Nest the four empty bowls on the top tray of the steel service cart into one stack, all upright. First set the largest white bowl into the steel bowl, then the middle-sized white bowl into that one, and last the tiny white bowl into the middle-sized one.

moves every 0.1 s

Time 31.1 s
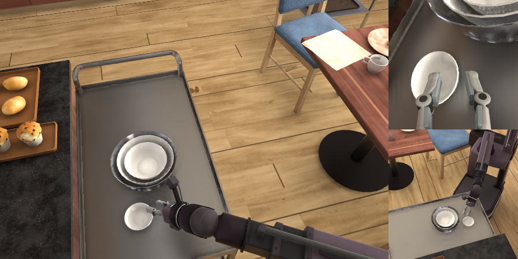C553 R471713337429556542568538563026e530686308

R501502500499500499500
hold
hold
R497504503498499498500
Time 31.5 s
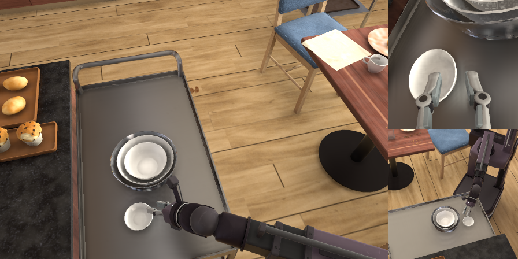C553 R471714337430558542568538563026e530686309

R493508505496497496500
R491510505495497494500
R491510503495497494500
R493509503495497495500
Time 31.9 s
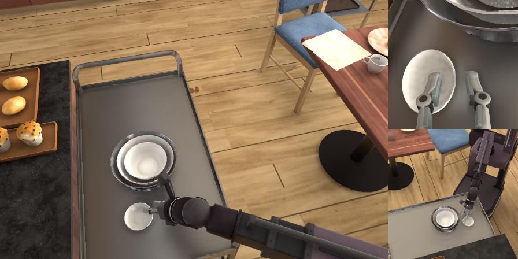C553 R467718339433566534568537563026e525686313

R494507503495497496500
R495505502496498497500
R497504501497499497500
hold
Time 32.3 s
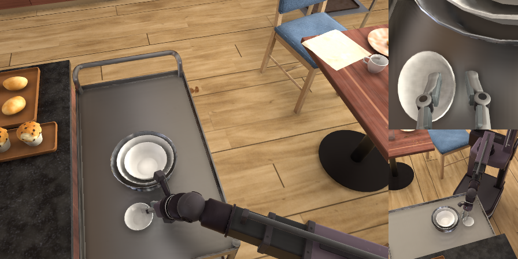C553 R466720340435571528568537563026e522686317

R500501500
hold
R499500500500499500474
hold
hold
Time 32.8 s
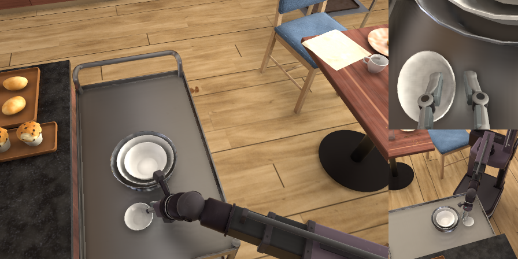C553 R466720340435571528568537564019e521686317

hold
hold
hold
hold
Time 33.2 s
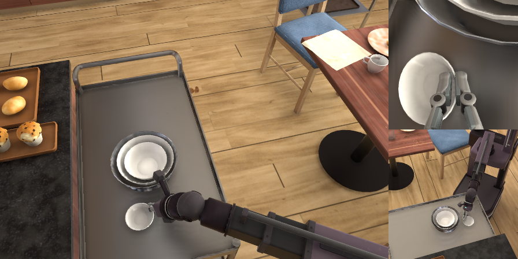C553 R465720340435571528568537564003e521686317

hold
R501498500
R501493500e500493499
R500485500e500485499
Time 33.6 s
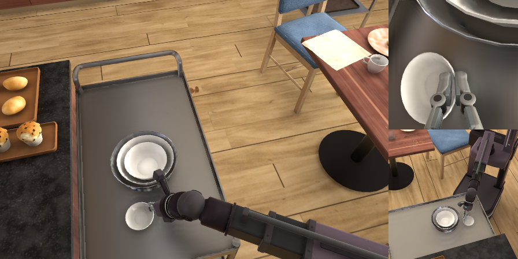C553 R466718340435571528568537564003e522684317

R500478500e500480499
R500472500e502478499
R500472500e502478499
R500472500e502478499
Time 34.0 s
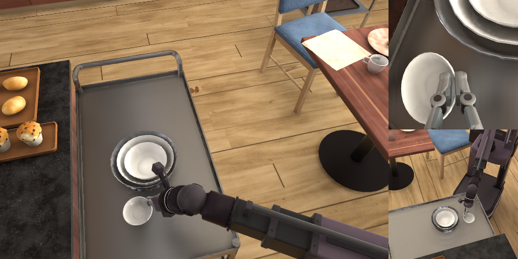C553 R466708340434570528567538564003e522675317

R500474500e501478499
R500474500e500478500
R500474500e500478500
R500477500e499478500
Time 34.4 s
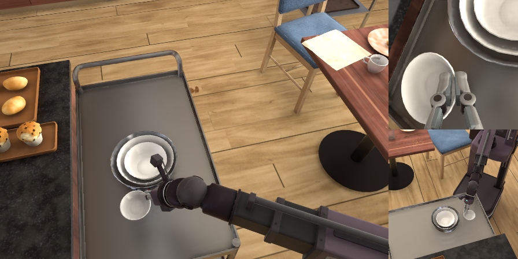C553 R466698340434570528567538564003e522665317

R500484500e497481501
R500492500
hold
hold
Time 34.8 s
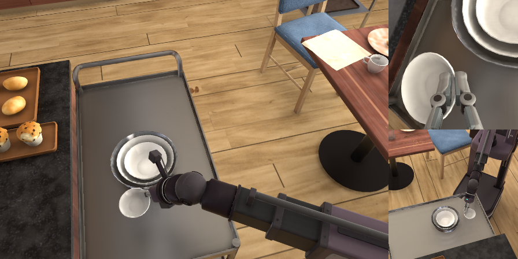C553 R466694339435571528568537564003e522660317

R500500508500502501500
R499499516499503502500
R499499522499503502500
R500498526499504502500
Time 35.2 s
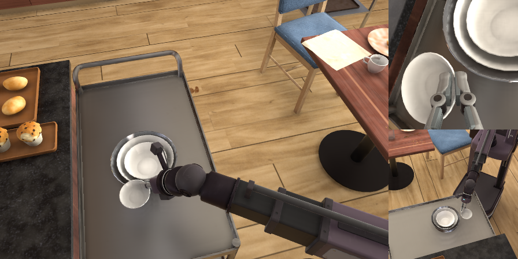C553 R466694347435570530569539560003e521660322

R500498531499504502500
R501499535499504502500
R501499538500504501500
R502499539500504501500
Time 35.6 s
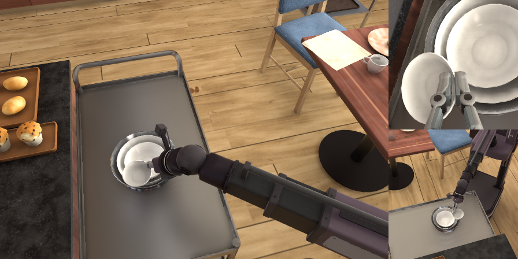C553 R466693363435569533572541556003e521660333

R502500536500503500500
R502500532500503500500
R502500526
R501500522500502500500
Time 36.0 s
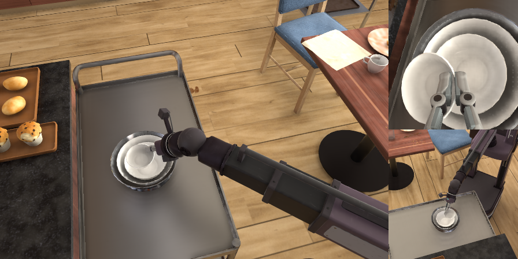C553 R467694376436569535574542553003e520660345

R501500518
R501500513501501500500
R501499507
hold
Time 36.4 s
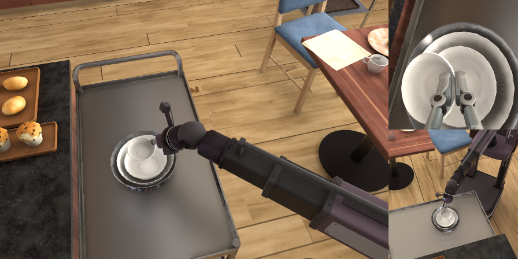C553 R467693381437569536575541552003e520660349

hold
R500500500
R500501500
R500505500e500506500
R500513500e500513500
R500521500e499519501
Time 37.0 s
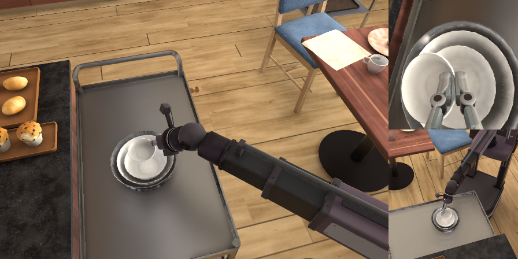C553 R467696381437569536575541552003e520663349

R500526500e499522501
R500527500e498522501
R500526500e499522501
R500521500e501522500
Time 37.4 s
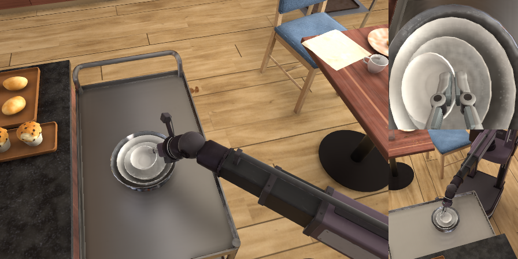C553 R467707381438570536575541552003e519673350

R500513500e502516499
hold
hold
hold
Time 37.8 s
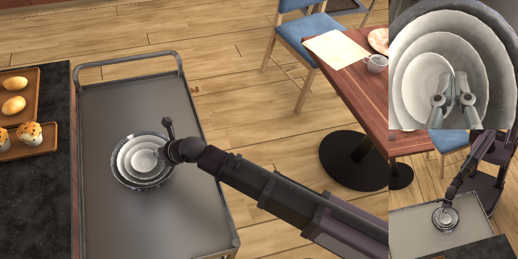C553 R467710381437569536575541552003e520677349

hold
R500501501500499499500
R500502501501497497500
R500503501502497496500
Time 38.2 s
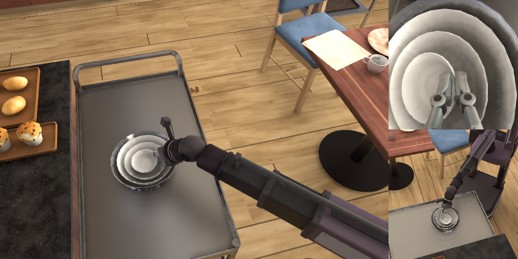C553 R467711381438570535574538555003e519677350

R500502501502497496500
R500502501502497497500
R500501501501497498500
R499501500501498498500
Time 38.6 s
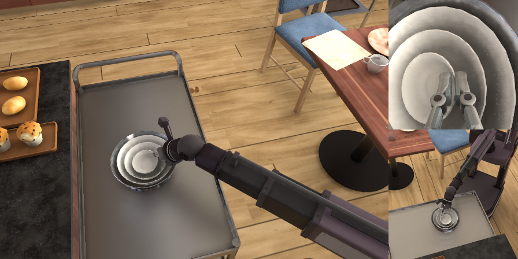C553 R467712381439572534573534559003e519677351

R499501500501498499510
R500500500501499499507
hold
R500500500
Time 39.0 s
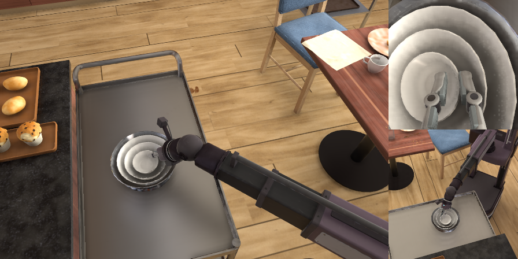C553 R467712381440572534573532560013e518677351

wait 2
R501497500501501502500
R503494500504502504500
R504491500506503505500
R505488500508504506500
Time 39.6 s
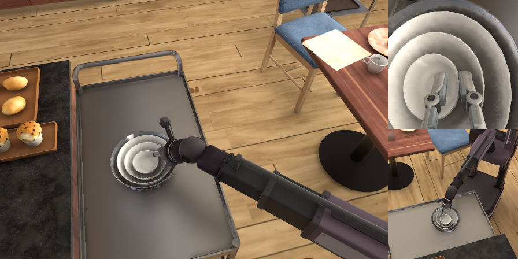C553 R468709381438567540573533560013e520677349

R507483500510504508500
R511480497511505510500
R517481487510504509500
R524484475508502507500
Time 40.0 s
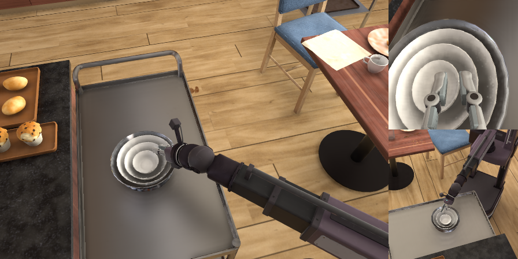C553 R473702379433552553573533560013e528677340

R529489467506500505500
R531494464503498502540
R529498465501498501540
R526498469501498501540
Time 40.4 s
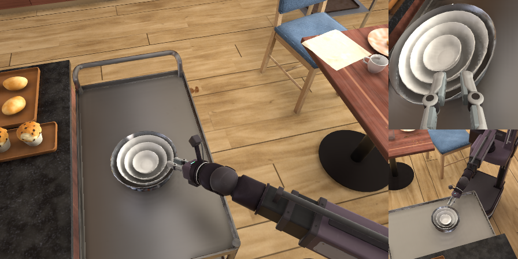C553 R486699364430546555571533563019e543677325

R523499474501498501540
R520499479500499500540
R516499483500499500500
R512499487
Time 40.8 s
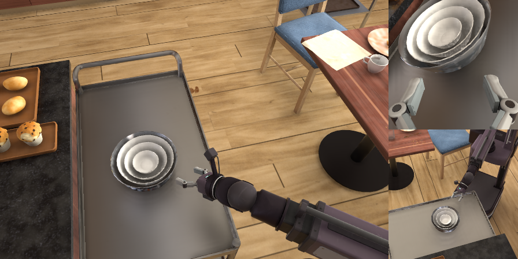C553 R495698354429545554569533564068e553676317

R506501493
hold
hold
hold
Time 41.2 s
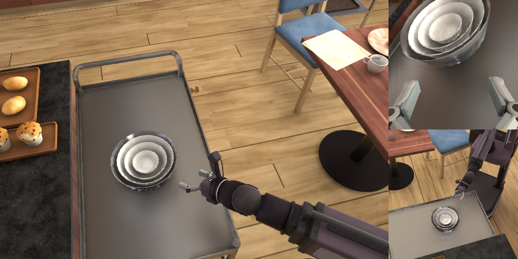C553 R496698352429545554569532565070e554676315

hold
R500500500
hold
hold
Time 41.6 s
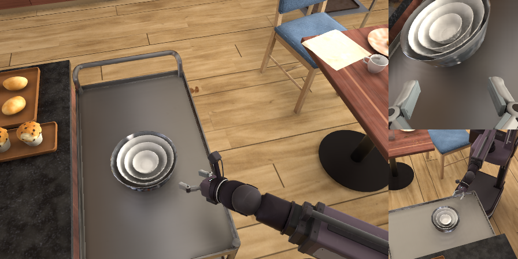C553 R496698352429545554569533565070e554676315

hold
hold
hold
hold
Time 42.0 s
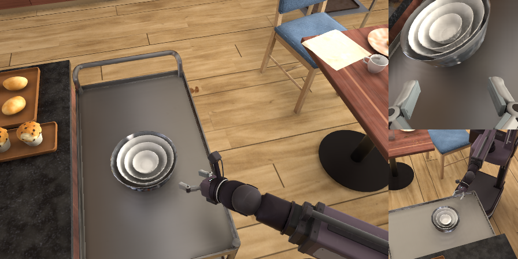C553 R496698352429545554569533565070e554676315

done
